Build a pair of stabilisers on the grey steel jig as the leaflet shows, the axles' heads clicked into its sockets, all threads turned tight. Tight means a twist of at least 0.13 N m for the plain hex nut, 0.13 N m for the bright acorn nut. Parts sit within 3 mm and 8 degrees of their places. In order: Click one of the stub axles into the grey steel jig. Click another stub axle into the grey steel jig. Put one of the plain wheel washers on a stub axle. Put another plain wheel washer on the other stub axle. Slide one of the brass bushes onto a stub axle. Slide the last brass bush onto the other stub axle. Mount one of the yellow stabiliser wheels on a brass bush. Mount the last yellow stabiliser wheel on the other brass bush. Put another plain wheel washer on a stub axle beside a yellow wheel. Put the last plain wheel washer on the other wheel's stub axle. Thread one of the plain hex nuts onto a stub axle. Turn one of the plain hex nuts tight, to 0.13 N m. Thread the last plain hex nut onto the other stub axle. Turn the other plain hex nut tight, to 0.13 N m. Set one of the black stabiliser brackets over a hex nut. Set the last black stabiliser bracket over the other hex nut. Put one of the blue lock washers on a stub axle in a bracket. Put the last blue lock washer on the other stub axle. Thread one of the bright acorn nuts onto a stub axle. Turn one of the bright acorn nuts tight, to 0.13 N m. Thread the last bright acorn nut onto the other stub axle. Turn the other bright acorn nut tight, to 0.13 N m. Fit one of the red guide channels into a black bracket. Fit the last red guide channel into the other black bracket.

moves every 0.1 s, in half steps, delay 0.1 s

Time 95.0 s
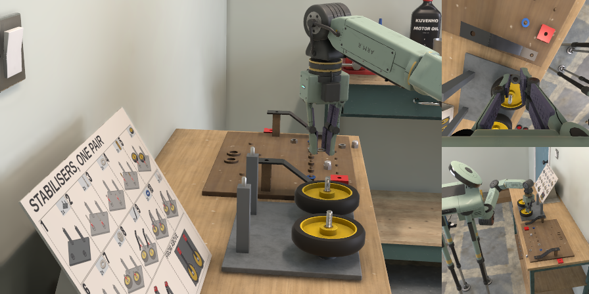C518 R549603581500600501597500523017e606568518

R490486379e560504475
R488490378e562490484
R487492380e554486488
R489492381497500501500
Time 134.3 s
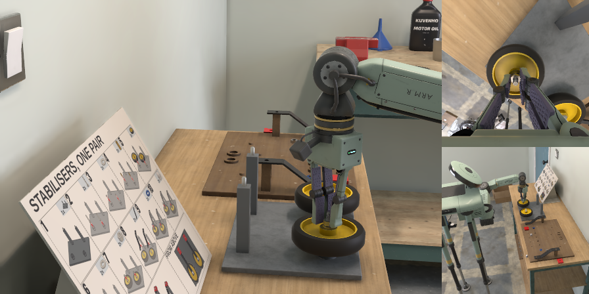C518 R545615521501600500450501586016e632573509

R498500499500610500500e503492502
R500500500500610500500
R499500502500608500500
R499500502500610500500e503500499
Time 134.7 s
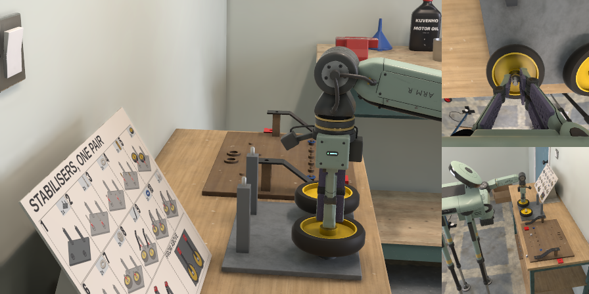C518 R545615521500600499528501596016e633573509

R499500502502608501500e503490502
R500500500500610500500
R500500500500610500500e502496501
R500500500500610500500
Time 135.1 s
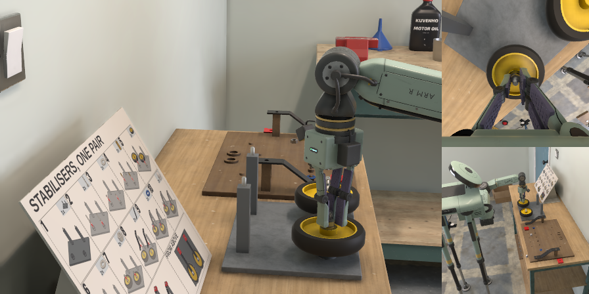C518 R545615521500600499588501547016e633573509

R500500500500608500500e497510498
R499500502500608500500e502494501
R500500500500610500500
R502500501500612500500e499510497
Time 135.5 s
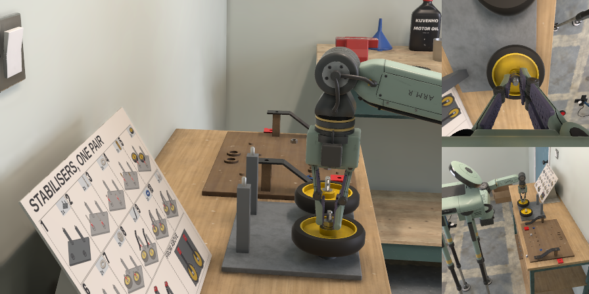C518 R545615521499600500595500469016e633573509

R500500500500610500500e501492503
R500500500500610500500
R500500500500608500500e497508498
R500500500500600500510
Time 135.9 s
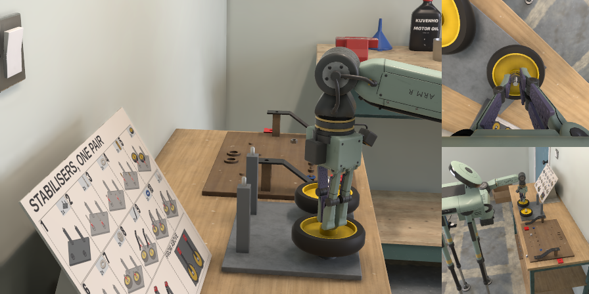C518 R545615521500600500542501409016e633573509

R500500500500564500508
hold
R500500500500504500500
R502500501500492500500
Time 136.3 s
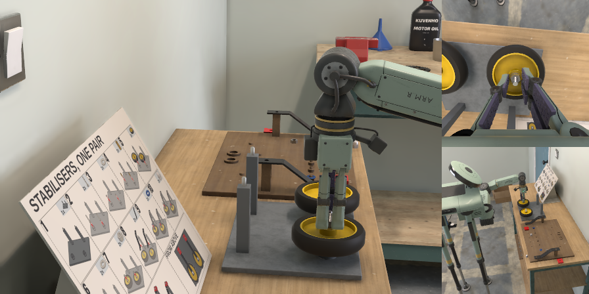C518 R545615521500600500495500400024e632576508

R502500501500454500500
R500500500500410500500
R498500499500388500500
R500500500500388500500
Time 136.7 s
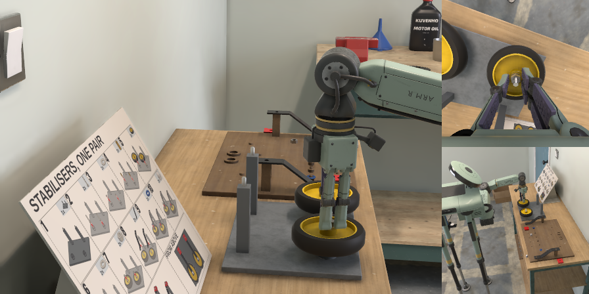C518 R545615521500600500528500404024e633574508

R500500500500386500500
R500500500500388500500e510464511
R500500500500386500500
R501498498500386500500
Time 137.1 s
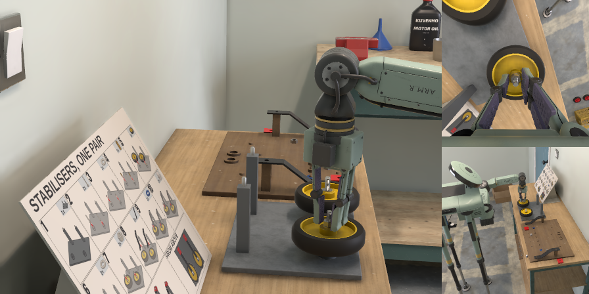C518 R545615521500600500590500456024e634567510

R501498498500386500500e502498501
R500500500500388500500
R499502502500386500500e500502500
R500500500500386500500e500500500
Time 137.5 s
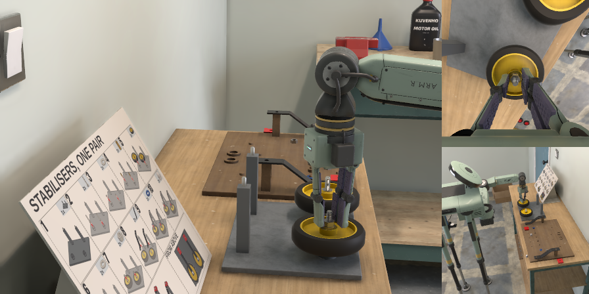C518 R545615521500600500593500538024e635564511

R500500500499388502500e502498501
R501500498500388500500e501502498
R500500500500386500500
R500500500500386500500e498504499
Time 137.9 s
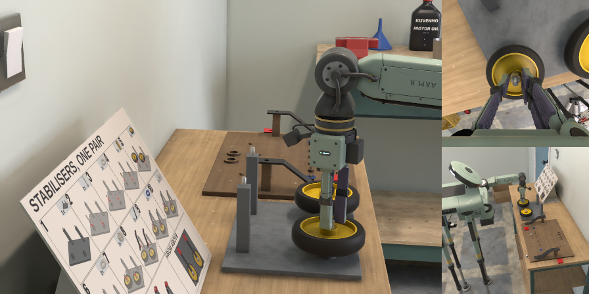C518 R545615521500600499534501594024e635564512

R500500500500384500500
R500500500500384500500e499506497
R500498500500388500500e499504497
R499500502500396500484
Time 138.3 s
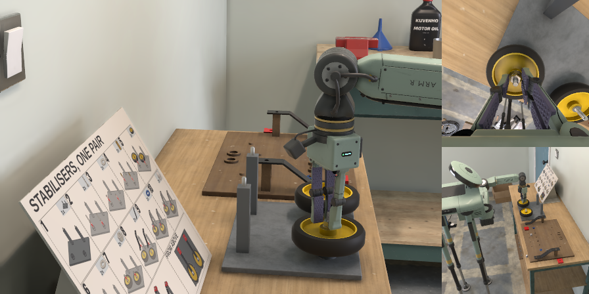C518 R545615521501600500452501588024e634563512

R500500500500434500500
R500500500500474500500
hold
hold
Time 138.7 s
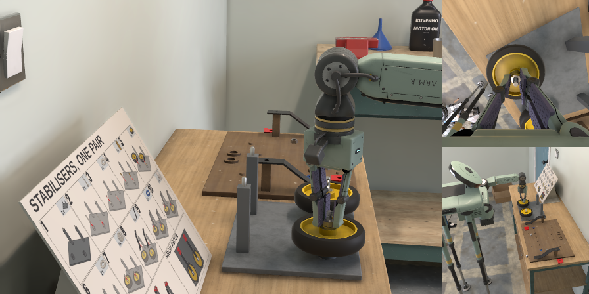C518 R545615521501600500416500554017e635562512

hold
R499500502500508500500
R499500502500542500500
R499500502500578500500
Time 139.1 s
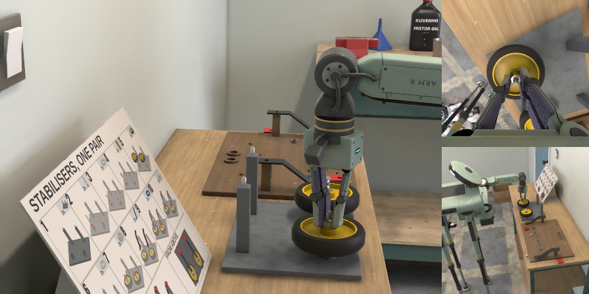C518 R545615521501600500417501555016e635562512

R499500502500596500500
R499500502500600500500
R499500502502598501500
R499500502502598501500
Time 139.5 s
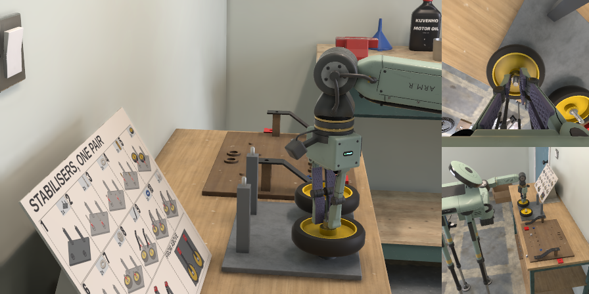C518 R545615521501600499465501593016e634567510

R499500502500600500500
R499500502500598500500
R499500502500598500500
R499500502500598500500e502498501
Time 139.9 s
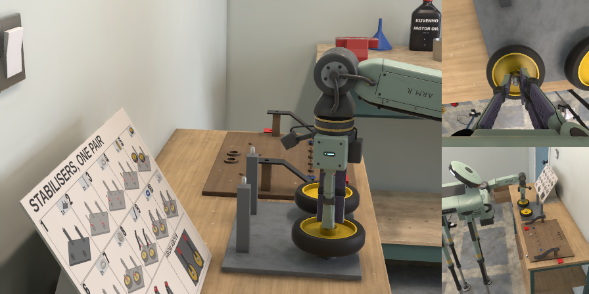C518 R545615521500600499535501594016e633572509

R502500501500598500500
R502500501500596500500
R502500501500598500500e502496501
R502500501500596500500e503488502
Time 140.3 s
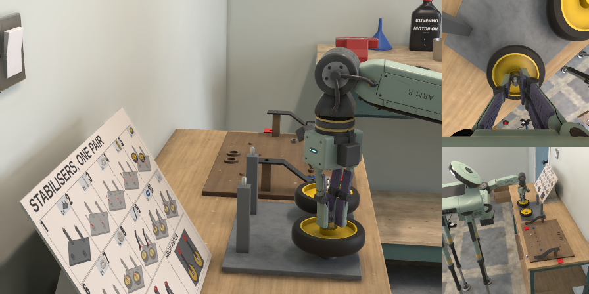C518 R545615521500600499588501547016e633574508

R502500501500592500500
R500500500501586498500
R502500501500570500500e501492503
R502500501500558500500e506478506
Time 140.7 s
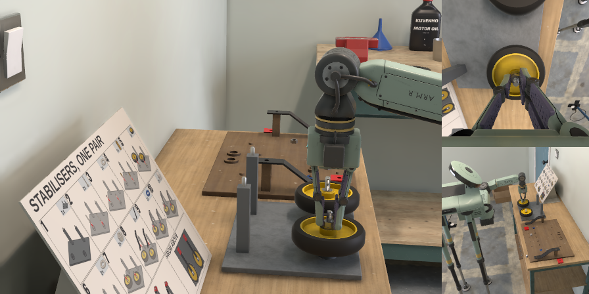C518 R545615521500600500598500481016e632574508

R502500501500546500500
R501500498501536498500
R501500498500522500500
hold
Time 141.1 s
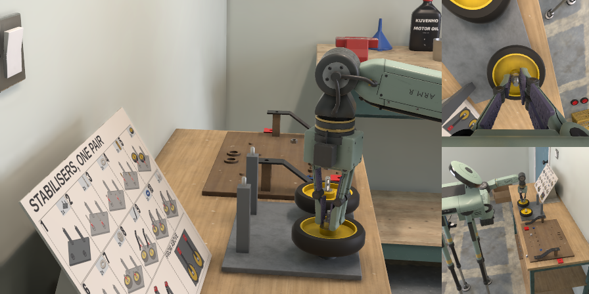C518 R545615521499600500586501449016e633573509

hold
R501500498500500500510
hold
hold
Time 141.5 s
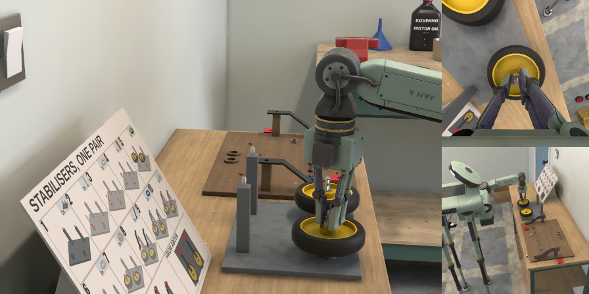C518 R545615521499600500584501445017e633573509

hold
R499494502
R499468502
R500442507500496500500
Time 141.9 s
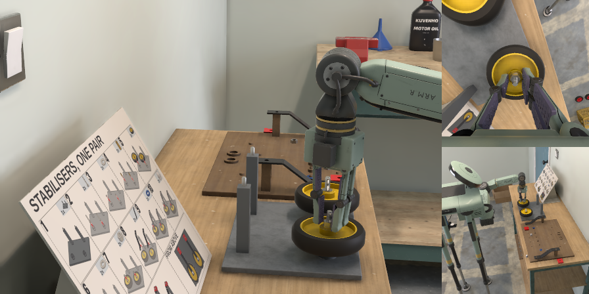C518 R545615521499600500584501445026e633573509

R503446542498484499500
R503464584500470500500
R503482610500462500500
R504492620501456498500
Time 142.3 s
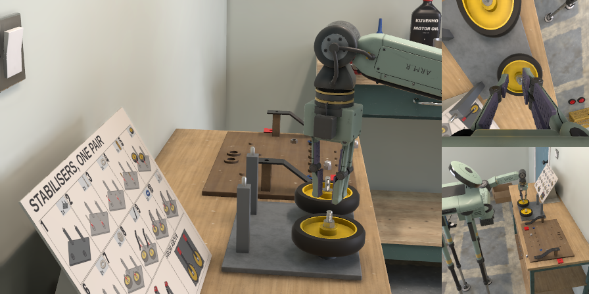C518 R545605530499600500589501455026e631566511

R504498624501456498500e462480517
R504502624501456498500e455488517
R505504627502454501500e452480525
R505504627502454501500e442490526
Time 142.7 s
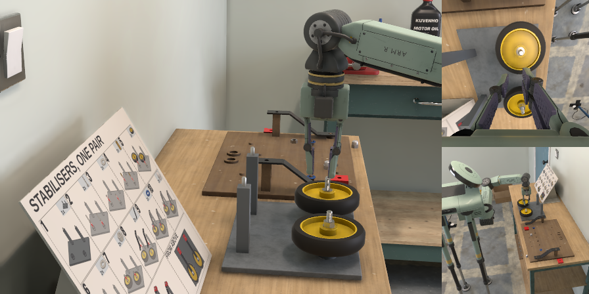C518 R545604556500600499599500486026e624561515

R506504628503454499500e428500529
R504506624503456499500e424502533
R502506623502456501500e417508541
R504508624500456500500e414506548
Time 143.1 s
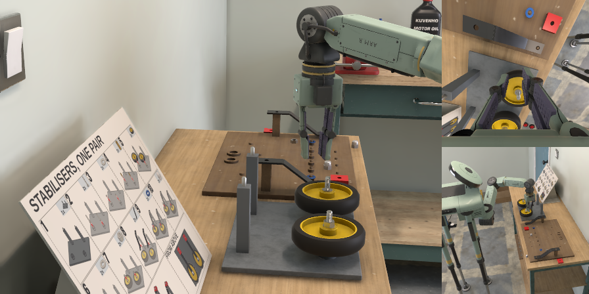C518 R546605583500600499598500520026e609559521

R504510624501454498500e411508558
R503508621502454501500e415512563
R504510624502454501500e417508574
R504512624502454501500e422506581
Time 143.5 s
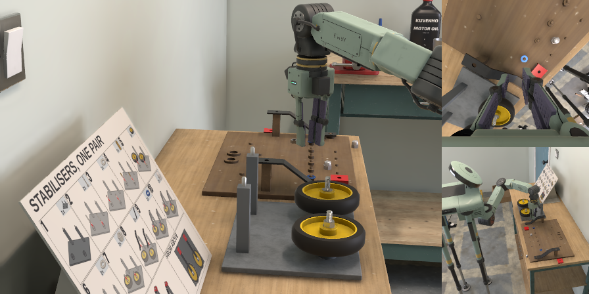C518 R546606610500600499586500551026e590560533

R504512624502454501500e428504587
R505512627502454501500e430510596
R504514624502456501500e439512601
R504516624502456501500e452502606
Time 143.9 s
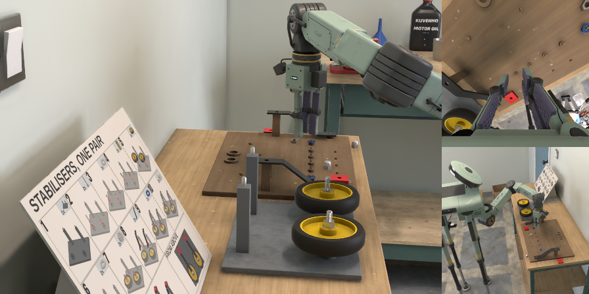C518 R546609636500600499565501576026e574561552

R503516621502456501500e456512607
R503516621502454501500e461518610
R502522623502454501500
R501526618502458501500
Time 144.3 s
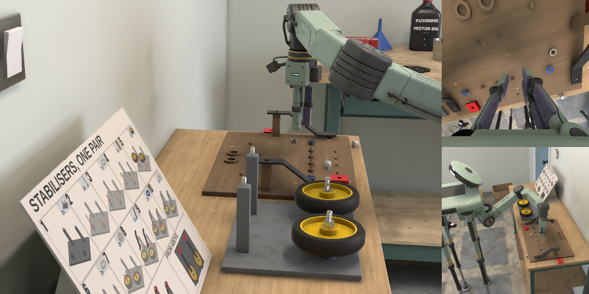C518 R546612663500600499536501593026e563564576

R502532600502464501500
R503536577502472501500
R500528542502484501500
R497514512
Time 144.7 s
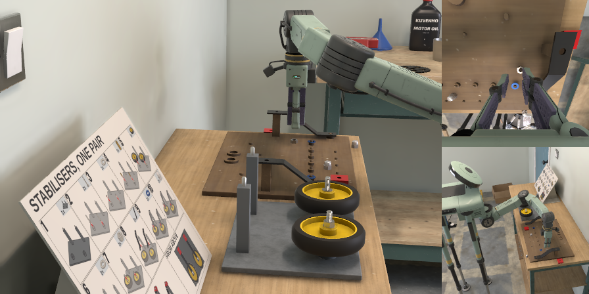C518 R547619684501600499511501599026e560565596

R496504500
R497502498502500501500
hold
hold
